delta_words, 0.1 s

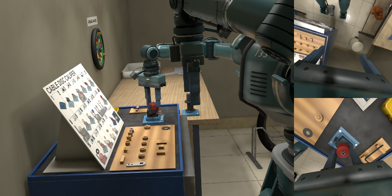R -4 390 1363, 0 100 0, -75 0 66, 39. L 88 203 771, 0 100 0, 1 0 -100, 110. Base. Camera 466, -2 26 97, 100 8 0

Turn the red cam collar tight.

R ccw 12 open 15 L right 0 B500500500
